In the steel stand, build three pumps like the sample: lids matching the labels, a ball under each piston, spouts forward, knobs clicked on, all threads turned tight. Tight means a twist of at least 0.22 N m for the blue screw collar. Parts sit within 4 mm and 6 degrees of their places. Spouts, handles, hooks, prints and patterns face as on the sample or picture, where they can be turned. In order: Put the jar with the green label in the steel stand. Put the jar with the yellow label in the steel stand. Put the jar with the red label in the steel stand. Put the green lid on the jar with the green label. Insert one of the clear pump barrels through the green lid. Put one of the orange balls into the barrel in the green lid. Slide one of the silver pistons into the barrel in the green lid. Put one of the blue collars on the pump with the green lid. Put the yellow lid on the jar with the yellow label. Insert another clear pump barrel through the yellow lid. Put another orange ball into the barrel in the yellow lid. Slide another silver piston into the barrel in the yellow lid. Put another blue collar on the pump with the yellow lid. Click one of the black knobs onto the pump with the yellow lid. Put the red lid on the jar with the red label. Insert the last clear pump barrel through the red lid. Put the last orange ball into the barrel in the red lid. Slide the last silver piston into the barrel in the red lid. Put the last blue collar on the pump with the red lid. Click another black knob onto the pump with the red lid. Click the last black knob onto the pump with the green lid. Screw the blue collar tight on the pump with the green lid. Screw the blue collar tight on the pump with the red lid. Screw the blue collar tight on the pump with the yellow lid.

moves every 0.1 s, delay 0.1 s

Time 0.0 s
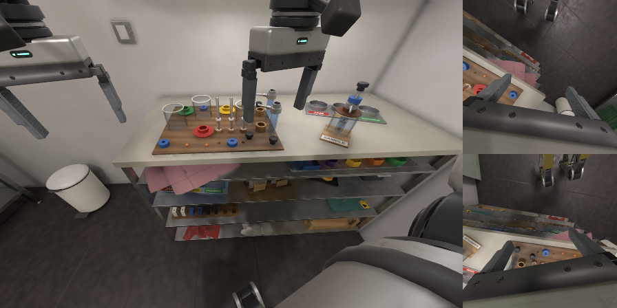C542 R523541318500600500410500457110e592498302 L435543309499600500409499458110e400501247 E475542

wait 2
R500501500e501498501 L500501500e499498500
Re501495501 Le498495500
Re502493502 Le497493500
Re502491502 Le496492501
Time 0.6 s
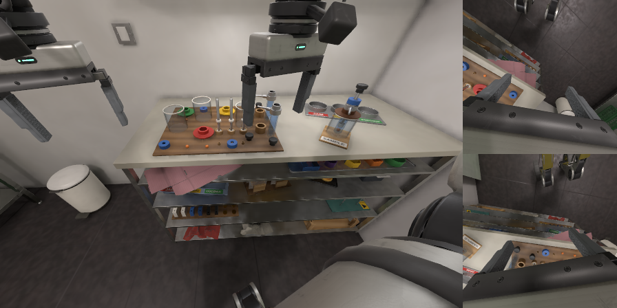C542 R523543318500600500410500457110e592500302 L435545309499600500409499458110e400502247 E475542

Re502489503 Le496491501
Re502488503 L500501500e496489501
Re502487503 Le496488501
Re502487503 Le496488501
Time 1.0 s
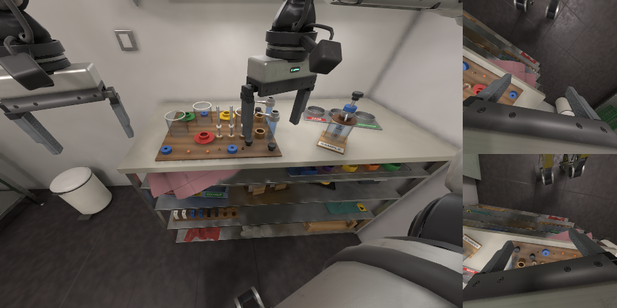C542 R523549318500600500410500457110e593501303 L435552309499600500409499458110e398504247 E475542

Re502487503 Le496488501
Re501487503 Le497488502
Re501487503 L500500500e497489502
Re501489503 Le498490501
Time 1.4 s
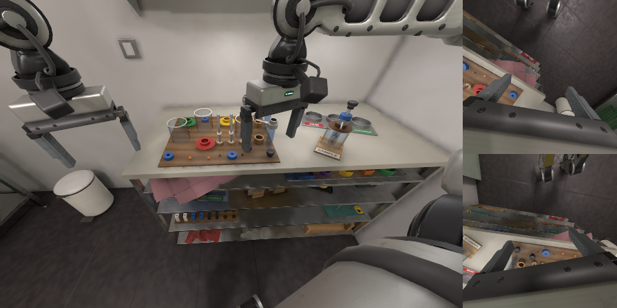C542 R523559318500600500410500457110e594505305 L435562309499600500409499458110e396508248 E475542

Re500491502 L500500500e498492501
R500499500e500492502 Le499494501
Re500494501 L500499500
L500499500
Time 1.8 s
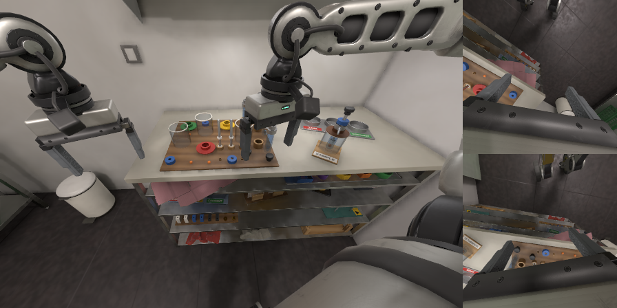C542 R523565318500600500410500457110e594507306 L435567309499600500409499458110e396511248 E475542

hold
hold
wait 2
Re501509505
Re501517508
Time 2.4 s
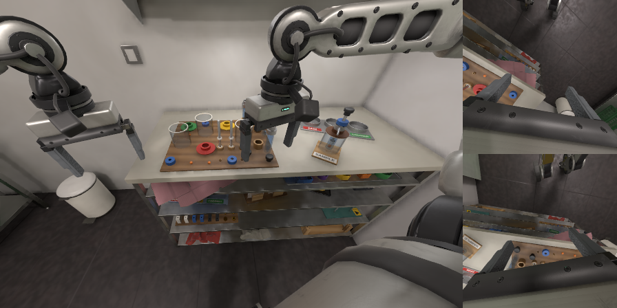C542 R523565318500600500410500457110e594506306 L435568309499600500409499458110e395510249 E475542

Re501519508
Re500519508
Re501517507
Re499517507
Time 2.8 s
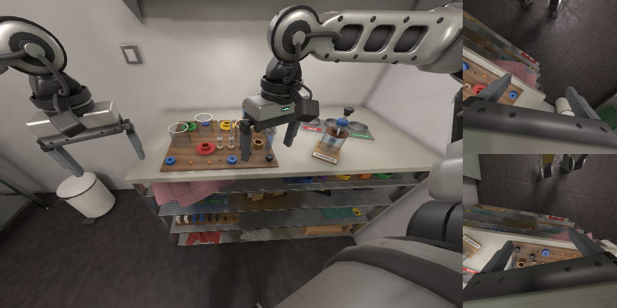C542 R523565318500600500410500457110e594514309 L435568309499600500409499458110e395510249 E475542

Re498518507
Re498517506
Re499515505
hold
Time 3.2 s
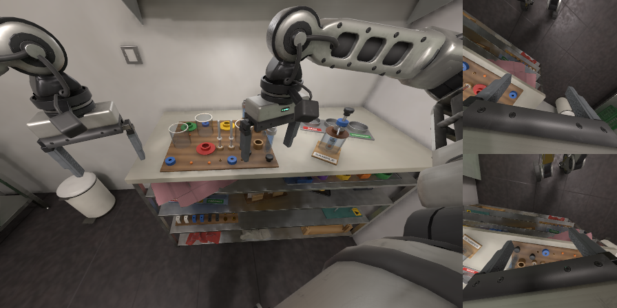C542 R523565318500600500410500457110e594522312 L435568309499600500409499458110e395510249 E475542

hold
hold
hold
R500500500500523500500 L500500500500477500500
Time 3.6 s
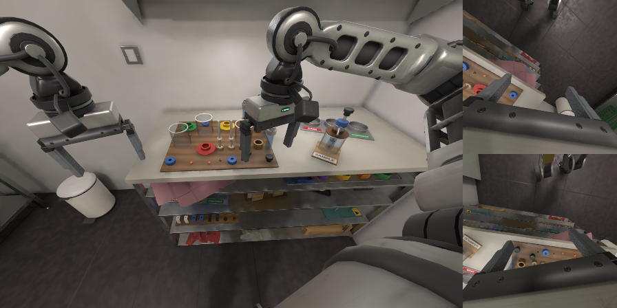C542 R523565318500600500410500457110e594524313 L435568309499600500409499458110e395510249 E475542

R500500500500546500500 L500500500500454500500
R500500500500555500500 L500500500500445500500e504490498
R500500500500556500500 L500500500500444500500
R500500500500556500500 L500499500500444500500
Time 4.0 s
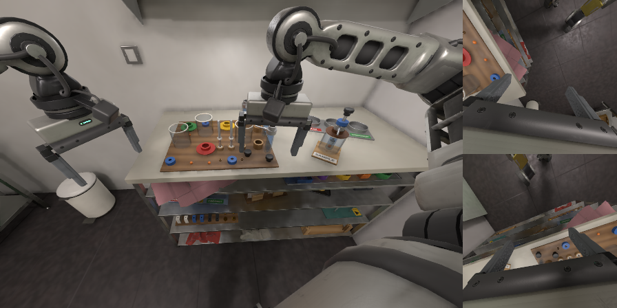C542 R523565318500600500401500510110e594523313 L435568309499600500444499417110e396508248 E475542

R500500500500555500500 L500499500500445500500
R500500500500555500500 L500500500500445500500e506488498
R500499500500556500500 L500500500500444500500
R500499500500556500500e501494498 L500500500500444500500
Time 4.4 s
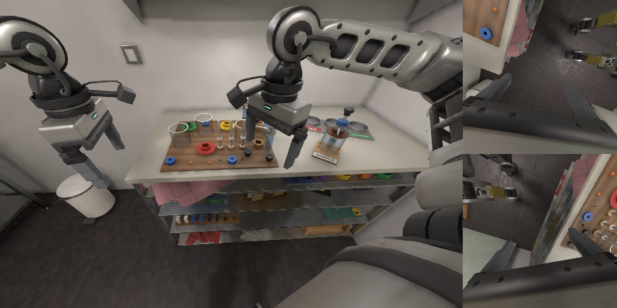C542 R523565318500600500440500580110e594523312 L435568309499600499524500403110e398504247 E475542

R500500500500555500500 L500500500500445500500
R499500500500555500500 L500500500500445500500
R500500500500552501500 L500499500501448500500e507487497
R498499504502534503500 L496498499504466500500
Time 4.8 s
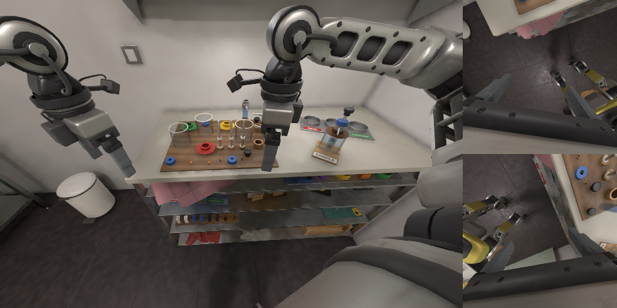C542 R523565318500600500529500596110e594521312 L435568309500600500592500462110e401499247 E475542

R497497508505515506500 L491496497508485500500
R494495513508507510500 L485494495512493500500
R493494516510506512500 L482493493516494500500
R493493518511506513500 L481492493517494500500
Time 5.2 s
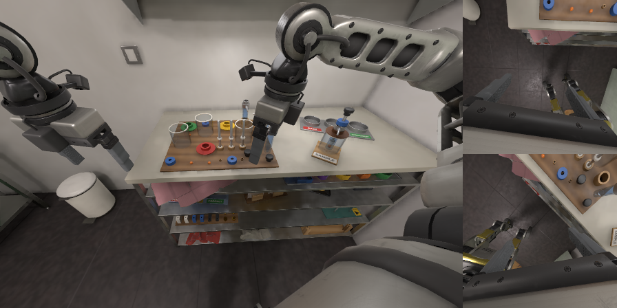C542 R521564321491599507551498586110e597522310 L432566307499599511599503485110e398496240 E475542

R493493518511506513500 L481491493517494500500e480504463
R493493518511506513500 L480491493517493501500e479511464
R492493518511507513500 L480491493517493501500e481514464
R493492518511507513500 L480491492516493500500e482518464
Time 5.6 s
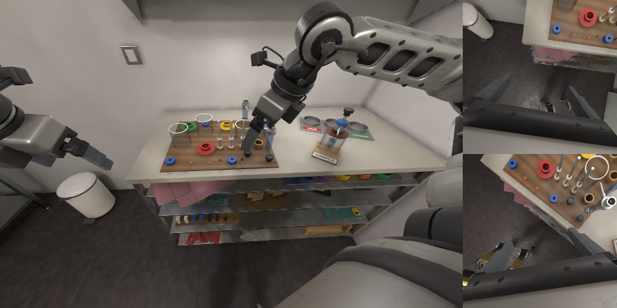C542 R518561330472592527561495579110e602525306 L422562304495592539600506498110e389498223 E475542

R494492518512507512500 L480491492516493500500e483522464
R493492518512507513500 L480491492517493501500e485525465
R493492518511506513500 L480491492517494501500e487528466
R494491518511506513500 L480490493517494500500e489532467
